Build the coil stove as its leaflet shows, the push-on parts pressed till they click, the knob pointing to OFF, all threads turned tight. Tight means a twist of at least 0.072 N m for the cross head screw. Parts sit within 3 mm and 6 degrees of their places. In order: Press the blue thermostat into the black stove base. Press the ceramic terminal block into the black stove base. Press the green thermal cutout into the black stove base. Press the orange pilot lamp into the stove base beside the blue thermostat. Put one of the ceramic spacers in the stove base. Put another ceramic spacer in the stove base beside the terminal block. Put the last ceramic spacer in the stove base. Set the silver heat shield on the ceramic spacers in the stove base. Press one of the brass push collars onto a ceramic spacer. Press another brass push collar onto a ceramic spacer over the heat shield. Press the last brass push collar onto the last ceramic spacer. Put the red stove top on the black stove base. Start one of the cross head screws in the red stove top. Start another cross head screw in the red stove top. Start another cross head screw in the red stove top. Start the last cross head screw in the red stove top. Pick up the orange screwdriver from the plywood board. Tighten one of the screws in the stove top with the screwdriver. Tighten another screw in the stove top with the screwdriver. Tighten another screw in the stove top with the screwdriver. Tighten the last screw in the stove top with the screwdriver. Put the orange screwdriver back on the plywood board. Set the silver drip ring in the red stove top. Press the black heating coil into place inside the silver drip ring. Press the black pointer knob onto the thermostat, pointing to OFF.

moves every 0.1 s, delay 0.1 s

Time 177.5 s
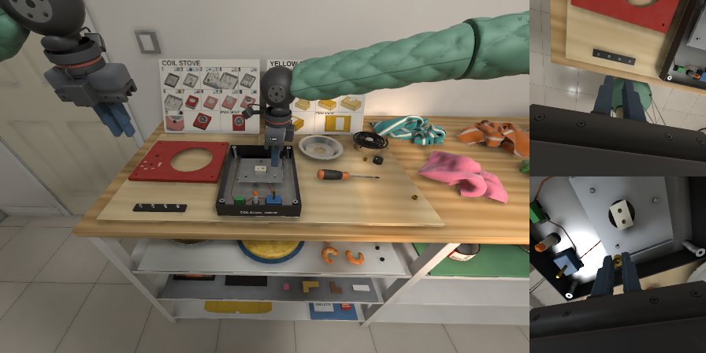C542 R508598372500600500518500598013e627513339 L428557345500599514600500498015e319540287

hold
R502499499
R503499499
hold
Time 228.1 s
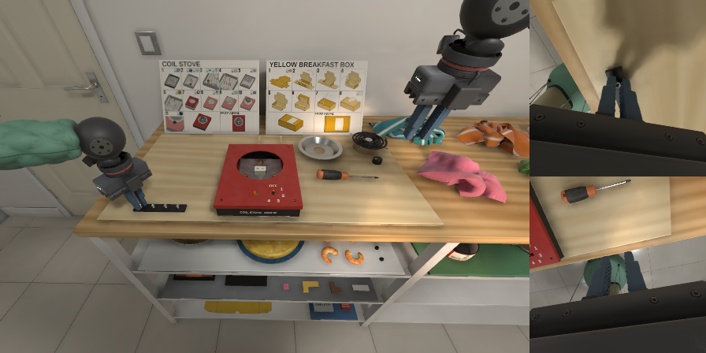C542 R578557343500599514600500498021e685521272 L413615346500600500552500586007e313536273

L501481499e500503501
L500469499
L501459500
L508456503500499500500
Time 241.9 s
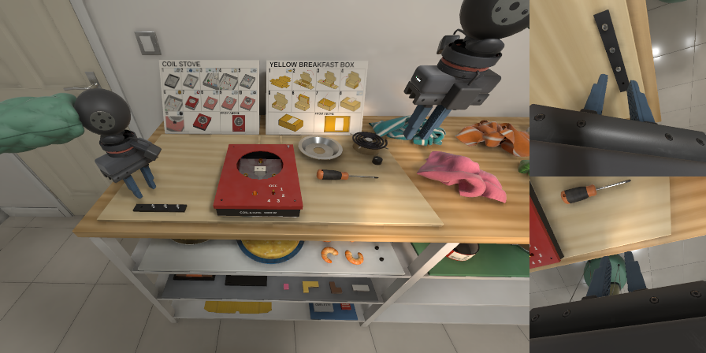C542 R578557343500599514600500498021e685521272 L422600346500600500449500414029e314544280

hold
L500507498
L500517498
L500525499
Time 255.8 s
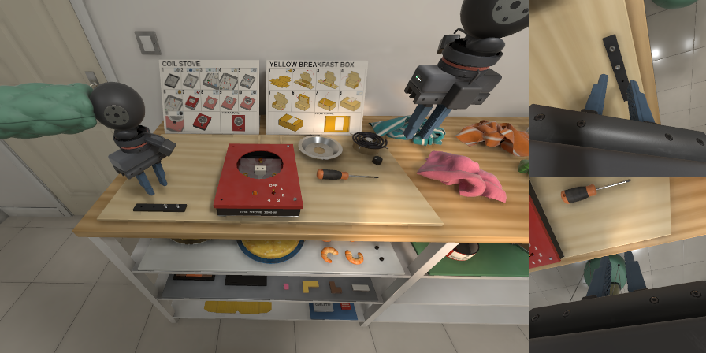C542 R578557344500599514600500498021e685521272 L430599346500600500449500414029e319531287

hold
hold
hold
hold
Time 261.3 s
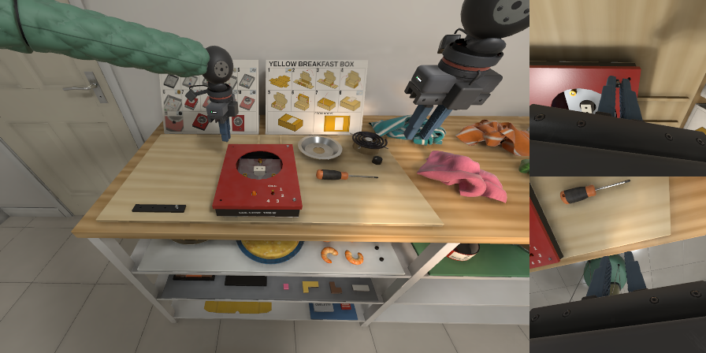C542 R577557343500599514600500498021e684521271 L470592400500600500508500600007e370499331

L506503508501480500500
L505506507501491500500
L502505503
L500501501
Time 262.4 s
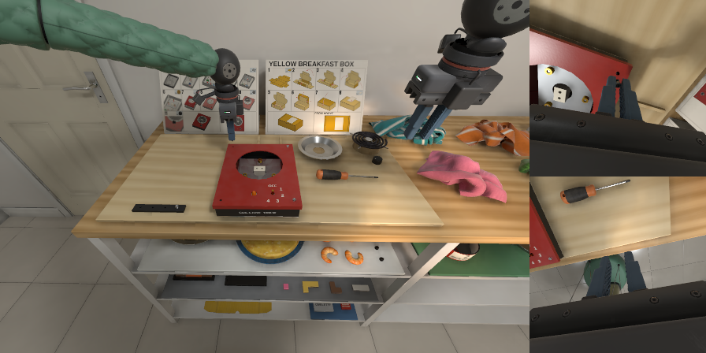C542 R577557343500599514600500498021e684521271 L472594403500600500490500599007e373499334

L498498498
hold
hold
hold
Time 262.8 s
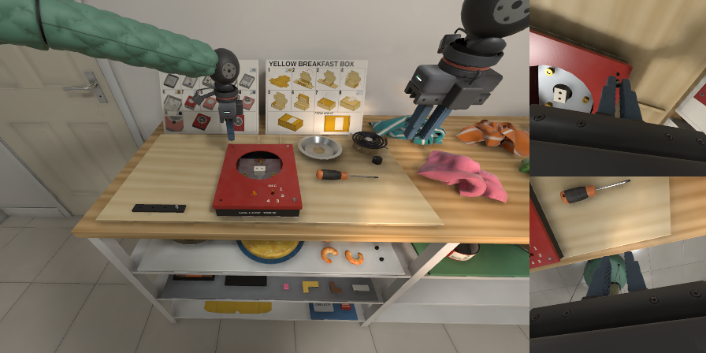C542 R577557343500599514600500498021e684521271 L472594403500600500490500599007e373499334

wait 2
L499504500
L499510500
L499512500
L499510500
L499508499
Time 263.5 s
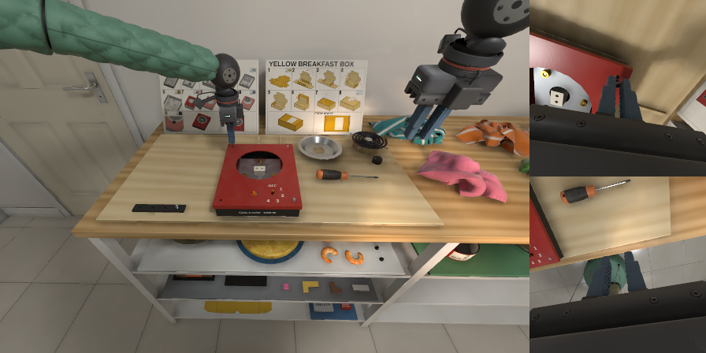C542 R577557343500599514600500498021e684521271 L472598403500600500490500599007e373501335

L499507499
L499504499
hold
hold
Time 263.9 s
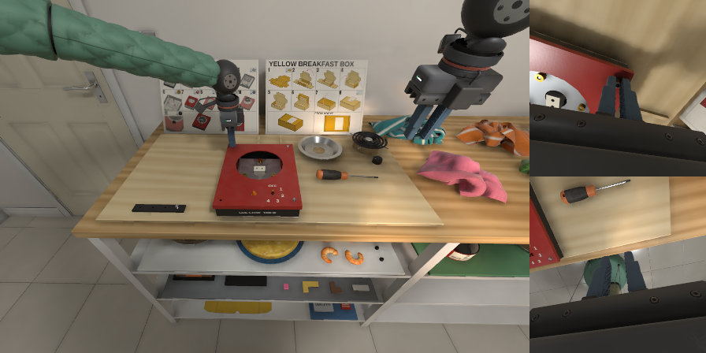C542 R577557343500599514600500498021e684521271 L472601403500600500490500599007e374502336

L499499499
hold
L499500499
L499501498e505502504
L499501498e505502504
L499501499500503499505e503505504
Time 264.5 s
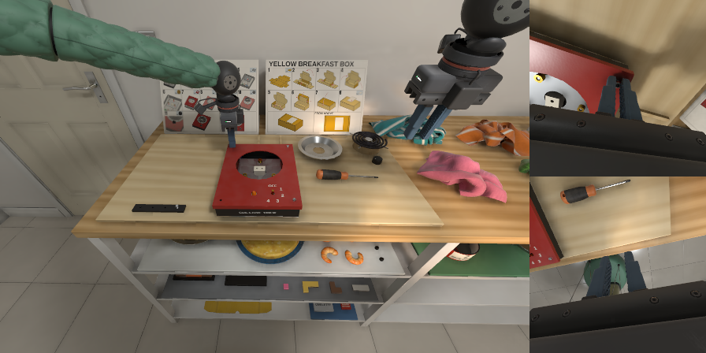C542 R577557343500599514600500498021e684521271 L472602403500600500490500599008e374502336

L499500499500523499500e500512506
L499499499500544500500
L499499499500555500500e497520507
L499499499500557500500
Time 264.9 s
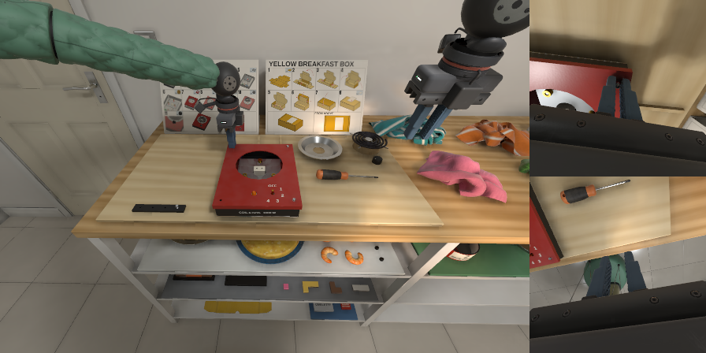C542 R577557343500599514600500498021e684521271 L472602403500600500530500595008e372507336

L500499498500559500500e497520507
L499499498500559500500e498518507
L499499498500559499500
L499499498499558500500e499518506
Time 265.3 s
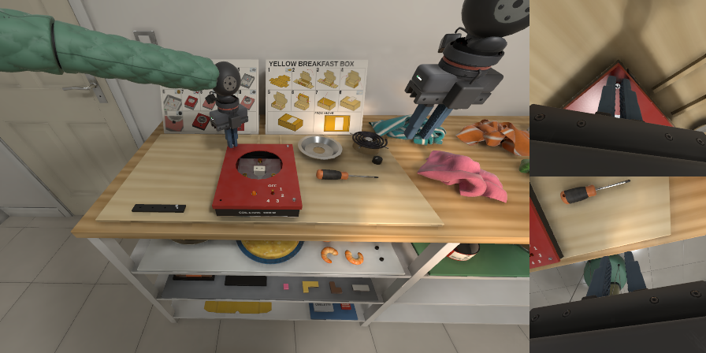C542 R577557343500599514600500498021e684521271 L472602403500600500592500540008e368513337

L499499498499557500500
L499499498500557500500e501515506
L499499498500558500500
L498499498500557500500e502513506
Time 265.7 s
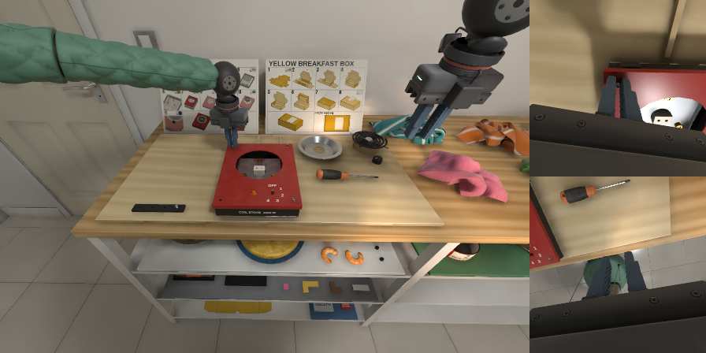C542 R577557343500599514600500498021e684521271 L472602403500600500591500459008e367518338

L498499498500558500500
L498499498500559501500e502512505
L498499498500557501500
L498499498500558500500e502512505
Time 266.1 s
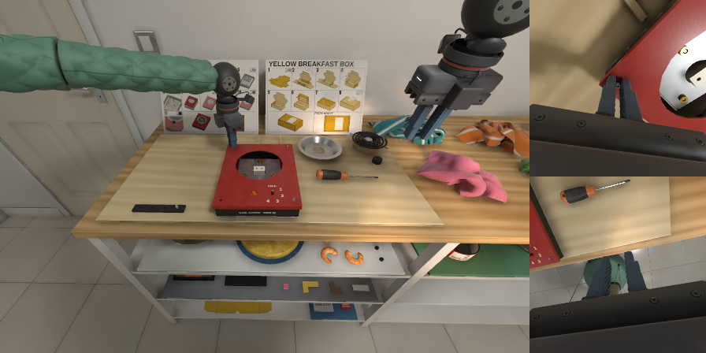C542 R577557343500599514600500498021e684521271 L472602403500600500531500405008e365522338

L498499498500558500500
L498499499500558500500e503511505
L498499499500557501500
L498499499500558501500e503511505
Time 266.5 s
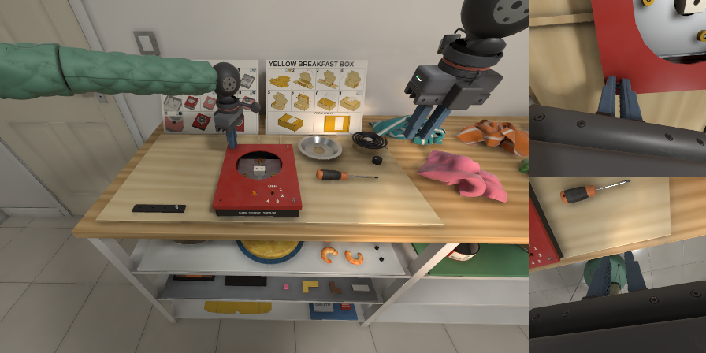C542 R577557343500599514600500498021e684521271 L473602403500600500449500414008e365526339

L498499499500557500500
L498499499500558500500e502510504
L498499499501557500500
L498499500501558500500e503510504
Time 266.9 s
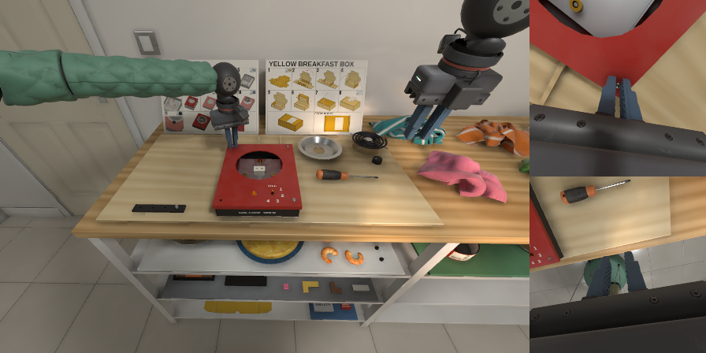C542 R577557343500599514600500498021e684521271 L472603403500600500402500480008e364530339

L498499500500558500500e503510504
L498499500500554500500e504507504
L499499500500535500500
L499499500500513500500
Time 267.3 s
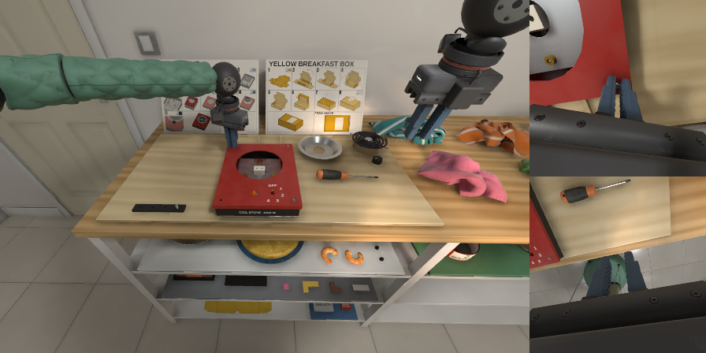C542 R577557343500599514600500498021e684521272 L472602403500600500416500555008e363532340

hold
hold
L499499499501500499510
L499499499501500499508
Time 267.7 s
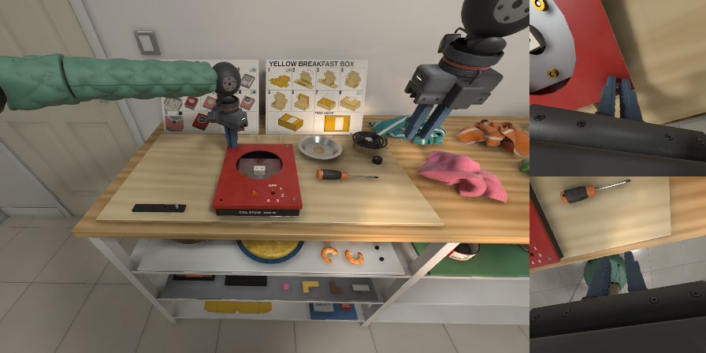C542 R577557343500599514600500498021e684521272 L472602403500600500419500559008e363532340

L499499499500499500500
hold
hold
L499499499
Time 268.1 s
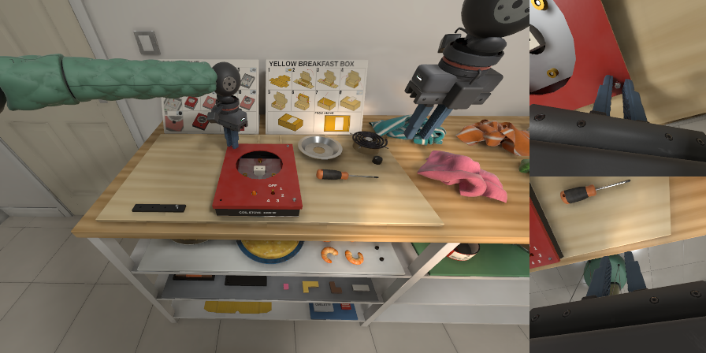C542 R577557343500599514600500498021e684521271 L472602403500600500419500558016e363532339

hold
hold
L499491499
L498483498500499500500
L495480493500493500500
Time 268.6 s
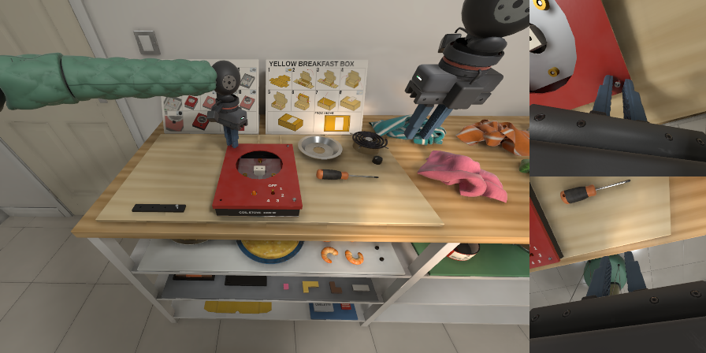C542 R577557343500599514600500498021e684521271 L472599403500600500419500558016e363531339

L492482486500484500503
L488488480501471500500e489492490
L486494476500460500505e488492489
L483497472500453500500e484494486
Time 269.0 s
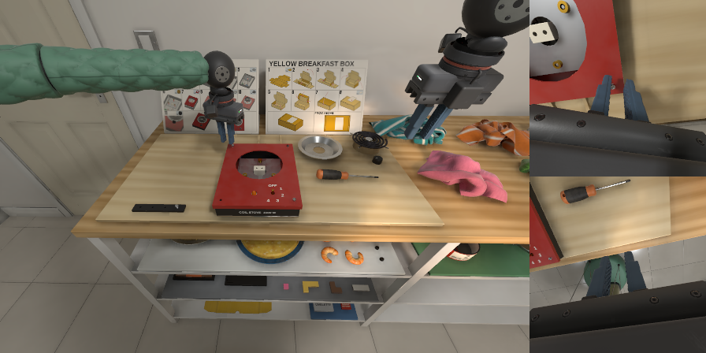C542 R577557343500599514600500498021e684521271 L468595396500600500403500523021e358527334

L482498469500449500500e481497484
L480499467500448500500e480497482
L480499466500448500505e480496481
L480499466500447500500e481497481
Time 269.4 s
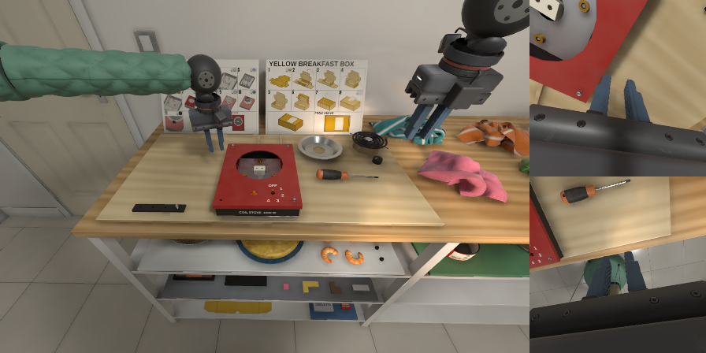C542 R577557343500599514600500498021e684521271 L460595382500600501413500451026e348525325

L481498467499448500500e482497481
L481499467499448500500e481498480
L480499467500446500503e481497478
L480499467500447500500e481499478
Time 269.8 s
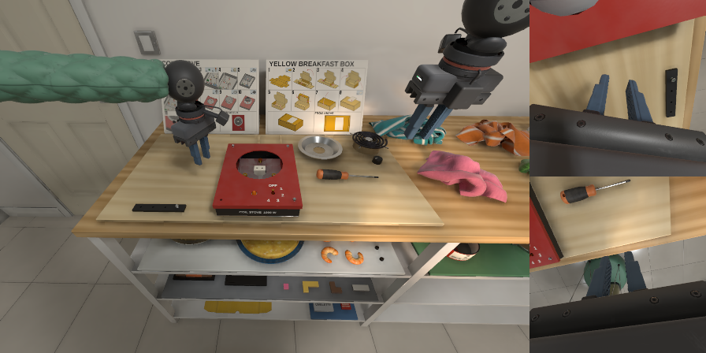C542 R578557343500599514600500498021e685521272 L453595369500600500471500404029e340523315

L480499466500447500500e481501477
L480499466499448500500e482502477
L481499468499448500500e481502476
L483499471500451500500e484502478
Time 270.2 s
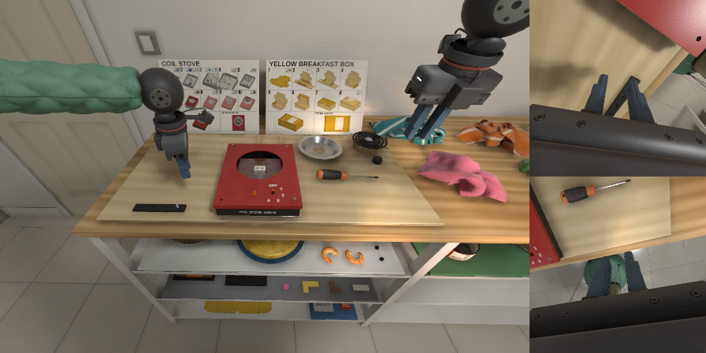C542 R578557343500599514600500498021e685521272 L445595355500600500545500411029e331523304

L485500474500456500500e487503481
L488502479499465500500e488505485
L491504484499475500500e493505491
L494511490500486500500e496505496
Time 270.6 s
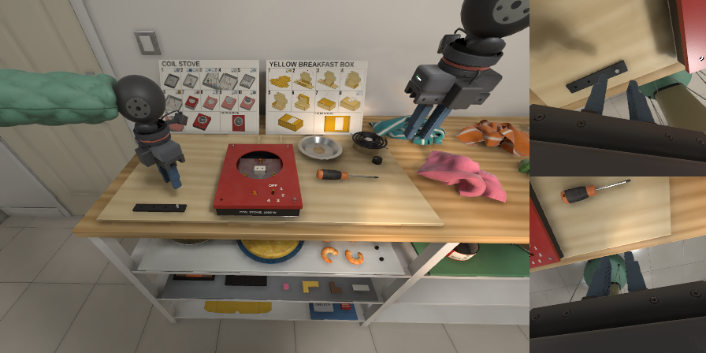C542 R578557343500599514600500498021e685521272 L440596347500600500584500445029e325525296

L497514495e500506502
L499510498
hold
hold
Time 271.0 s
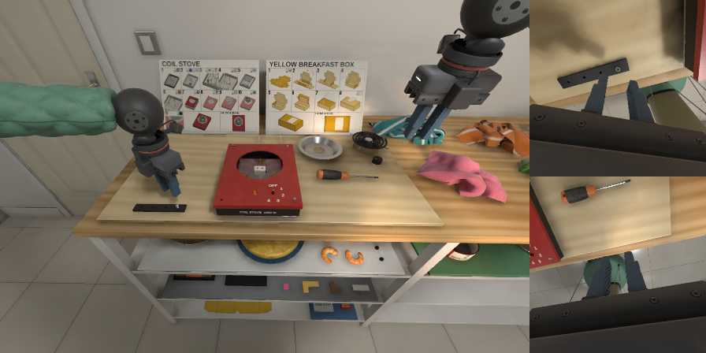C542 R578557343500599514600500498021e685521272 L439600346500600500586500449029e325526296

hold
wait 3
L501499499
hold
hold
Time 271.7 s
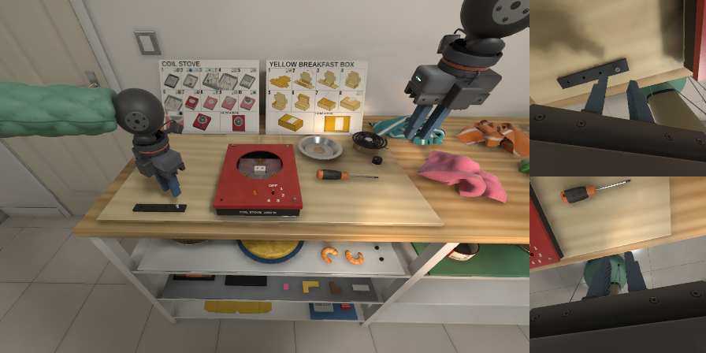C542 R578557343500599514600500498021e685521272 L439600346500600500586500449029e325526296

hold
L499507499
L499516499
L499525498
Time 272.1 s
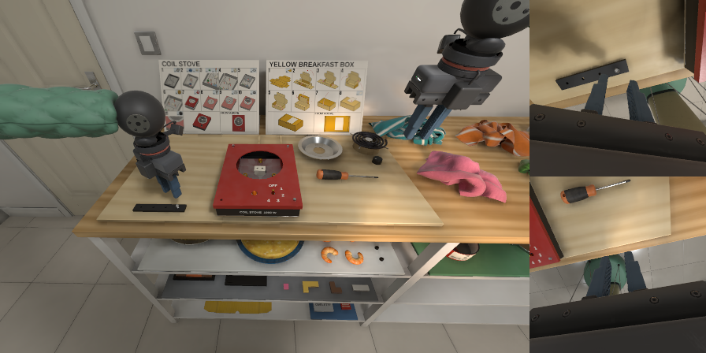C542 R578557343500599514600500498021e685521272 L439604346500600500586500449029e325528297

L499528498
L499524499
L499516499e503503506
L500508499e504500506
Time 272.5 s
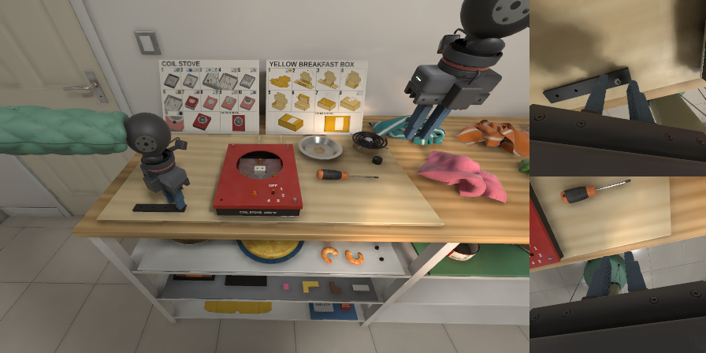C542 R578557343500599514600500498021e685521272 L439614345500600500586500449029e325532298

hold
hold
L499499499500500500478
L499499499
hold
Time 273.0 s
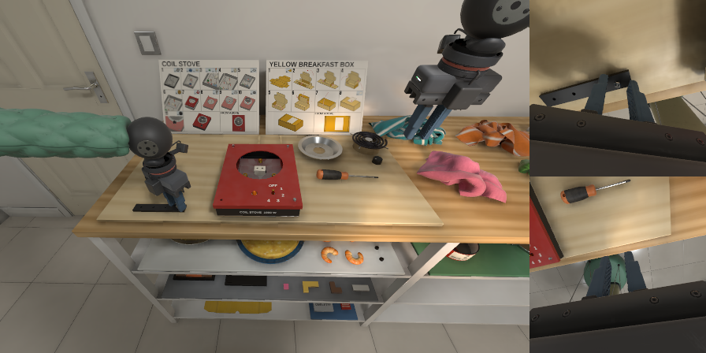C542 R578557343500599514600500498021e685521272 L439615345500600500586500449029e325532299

hold
hold
hold
L500498499500500500497
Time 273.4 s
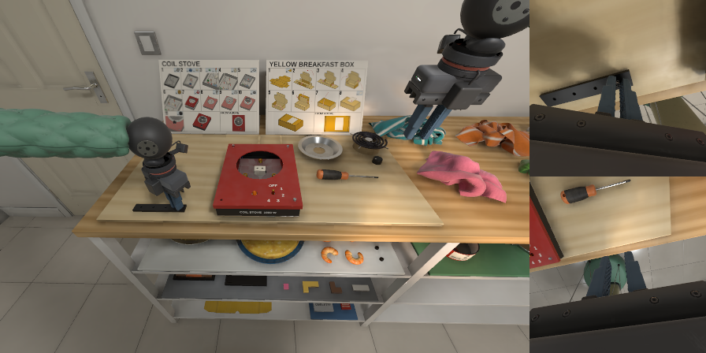C542 R578557343500599514600500498021e685521272 L439615345500600500586500449008e325532299

hold
hold
hold
L500492499
L500482499
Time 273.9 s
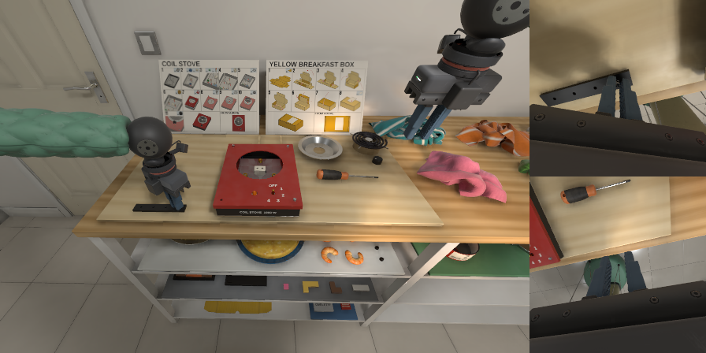C542 R578557343500599514600500498021e685521272 L439614345500600500586500449007e325531299

L500469499
L500460499
L505457498500497500500e503482499
L509462497500492500500e509481505
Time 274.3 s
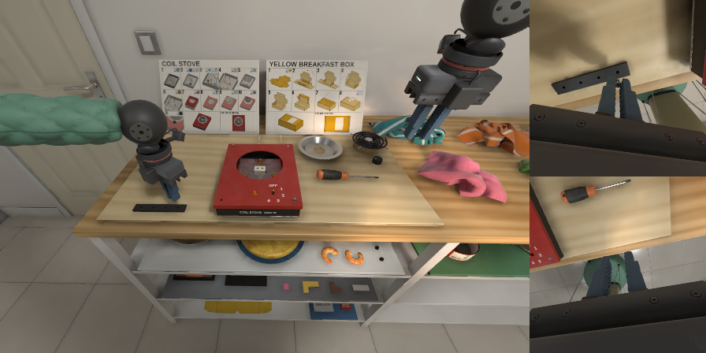C542 R578557343500599514600500498021e685521272 L439601345500600500586500449007e325526296

L514474498500479500500e511481510
L516486498500466500500e513485514
L520494497500458500500e517485519
L524497495500454500500e519484522
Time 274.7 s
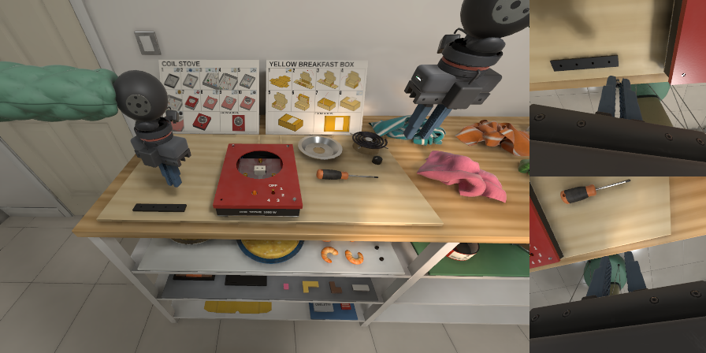C542 R578557343500599514600500498021e685521272 L445592345500600500598500482007e330519301

L527498495500451500500e523482525
L528499495500450500500e525482525
L528499495500450499500e526482523
L528499495500451499500e527481522
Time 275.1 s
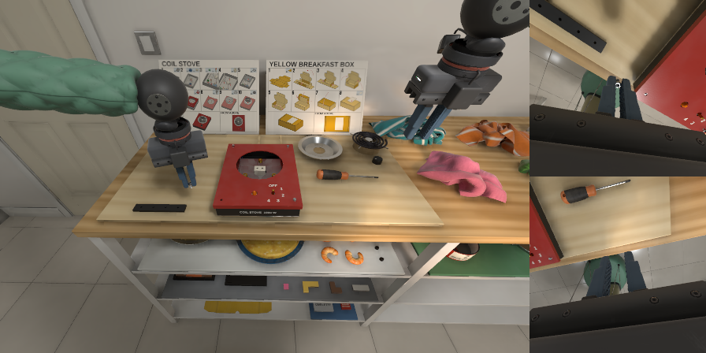C542 R578557343500599514600500498021e685521272 L457592343500600500587500550007e339510309

L526498495500452500500
L523499495500455500500
L519499496501459500500
L513500497501466500500e517488511
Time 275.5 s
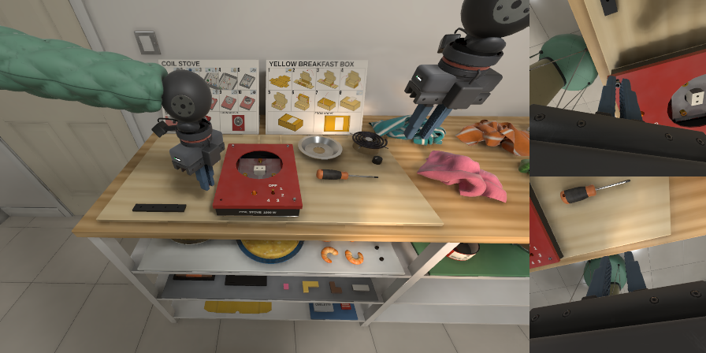C542 R577557343500599514600500498021e684521272 L467592341500600500537500593007e349503317

L509503497500478499500e514492509
L508506497500491499500e510499510
L505506498
L502503499500499500500
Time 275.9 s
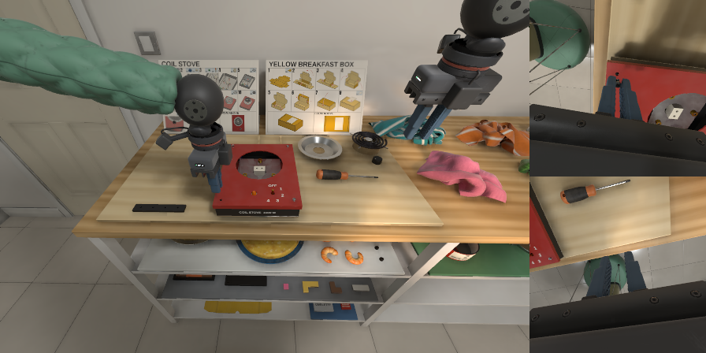C542 R577557343500599514600500498021e684521272 L472594341500600500511500599007e354501320

hold
hold
hold
hold
hold
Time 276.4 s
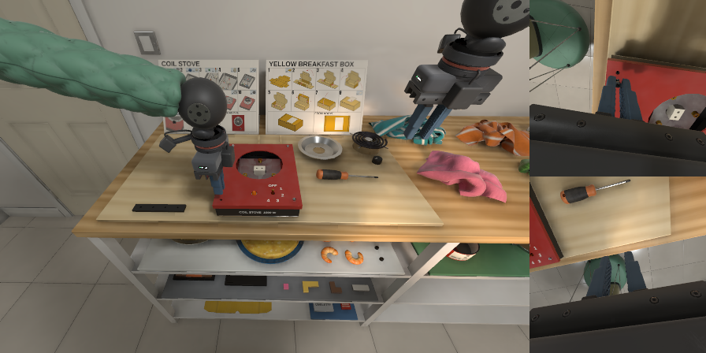C542 R577557343500599514600500498021e684521272 L472594341500600500510500600007e354501320

L498499499
hold
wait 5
L499504499
L499509499
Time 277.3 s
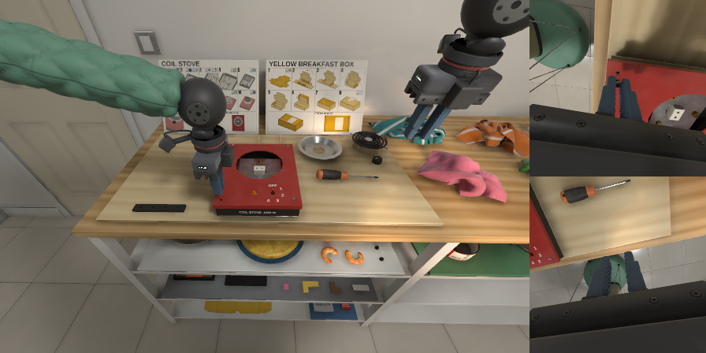C542 R577557343500599514600500498021e684521272 L472594341500600500510500599007e354501320

L499512498
L500510498
L500509499
L499508499
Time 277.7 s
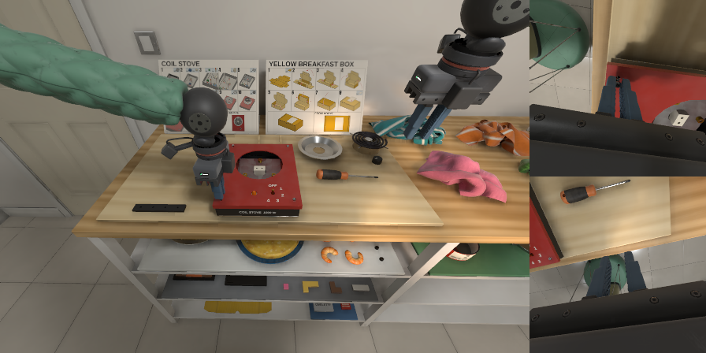C542 R577557343500599514600500498021e684521272 L472599341500600500510500599007e354503322

hold
hold
L499498499
L500497499
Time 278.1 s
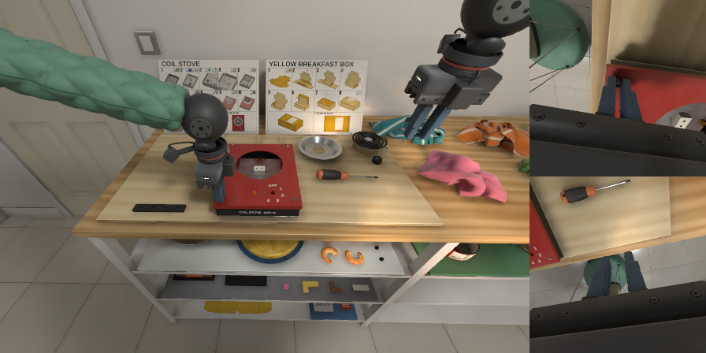C542 R577557343500599514600500498021e684521272 L472601341500600500510500599007e354504322

hold
L500499498
L499501498
L499501499
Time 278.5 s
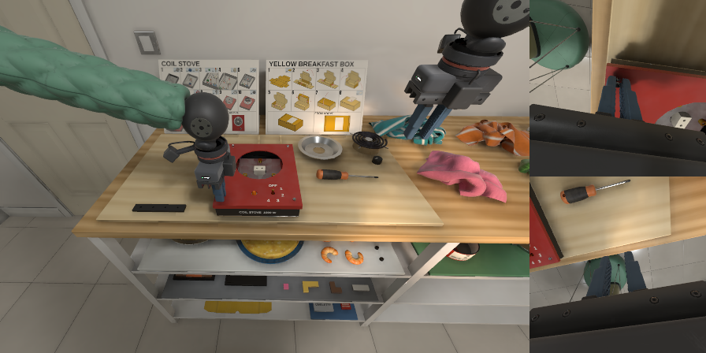C542 R577557343500599514600500498021e684521272 L472601340500600500510500599007e355504322

hold
L499500499
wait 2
L499498500
L499497500
hold
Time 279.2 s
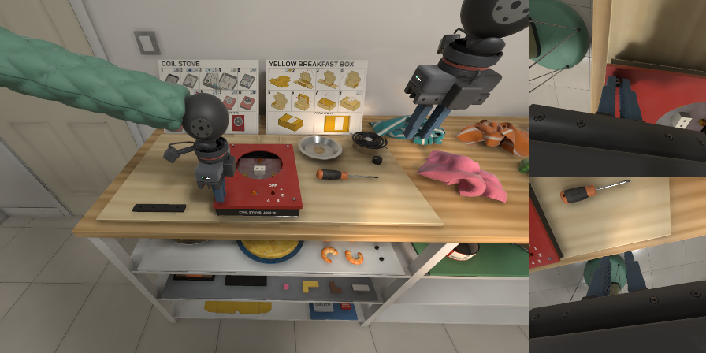C542 R577557343500599514600500498021e684521272 L472600341500600500510500599007e354504322

L499499500
L499501500
L499502499
hold
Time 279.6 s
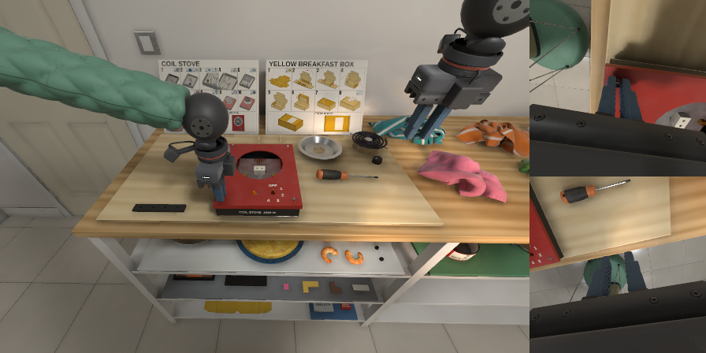C542 R577557343500599514600500498021e684521272 L472601341500600500510500599007e354504322

hold
L498498498
L498497498
L498498498
hold
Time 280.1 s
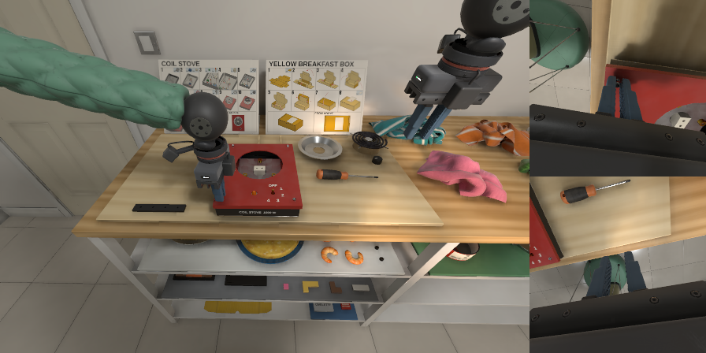C542 R577557343500599514600500498021e684521272 L472600341500600500510500599007e354504322

L499501498e503499502
L499501498e503498502
Le502501503
hold
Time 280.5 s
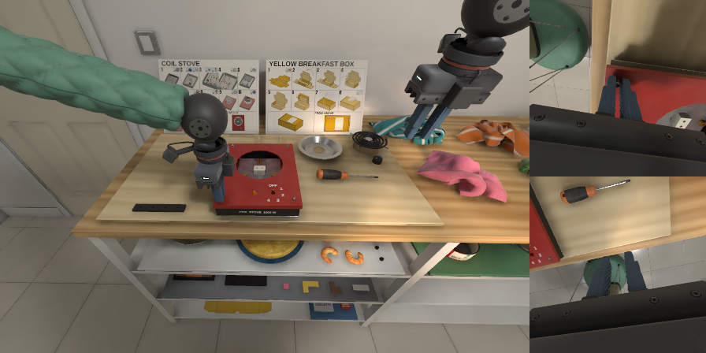C542 R577557343500599514600500498021e684521272 L472601340500600500510500599007e354503322

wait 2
L499501499
L499502500
L499503499
L499502499500504500500
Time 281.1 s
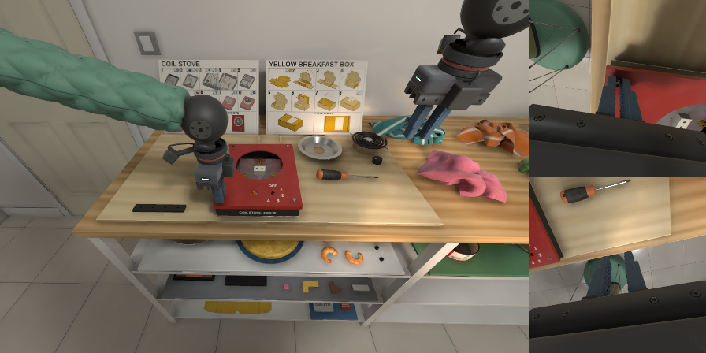C542 R577557343500599514600500498021e684521272 L472602341500600500510500599007e354504322

L499500499500523500500
L499499499500544500500e498511504
L499499498500556500500
L499499498500558500500e497511504
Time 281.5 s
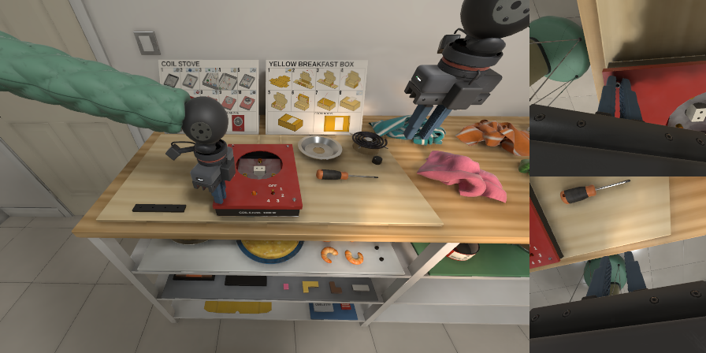C542 R577557343500599514600500498021e684521272 L472602341500600500550500586007e353507323

L499499498500558500500
L499499498500558500500e497512504
L499499498500558500500
L498499498500558500500e498512503
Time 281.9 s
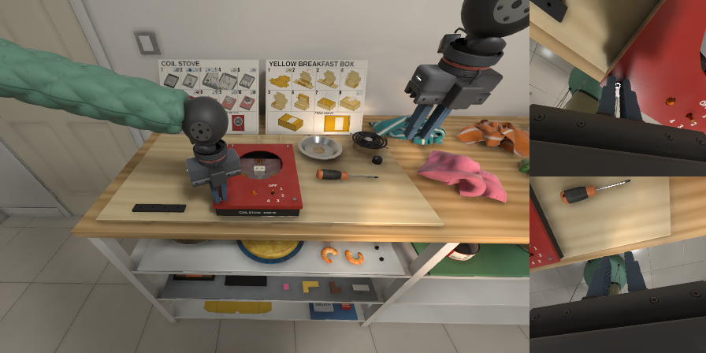C542 R577557343500599514600500498021e684521272 L472602340500600500598500521007e352512324

L498499498499558500500
L498499498499558500500e498511503
L498499499500558500500
L498499499500557500500e499510504
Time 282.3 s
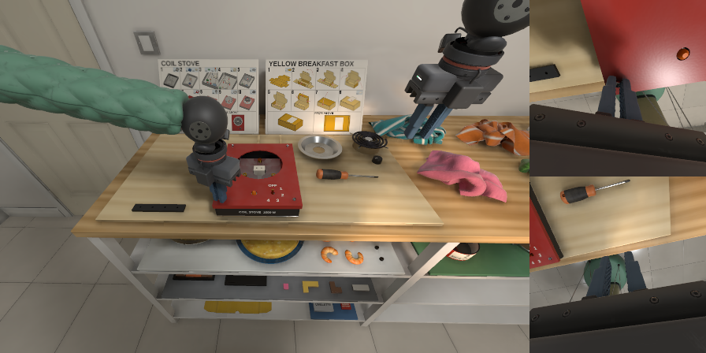C542 R577557343500599514600500498021e684521272 L472602340500600500581500441007e350515324

L498499499500558500500
L498499499500558500500e500508503
L498499499500558500500
L498499499500557501500e500509504
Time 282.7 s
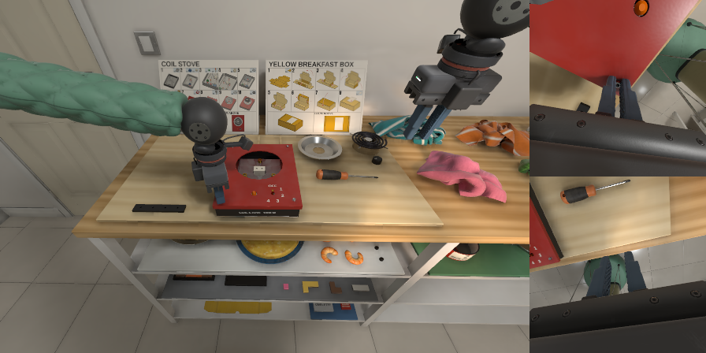C542 R577557343500599514600500498021e684521272 L472602341500600500511500401007e349519325

L498499499500558501500
L498499499500558500500e500508503
L498499499500558500500
L498499500500557500500e501508503
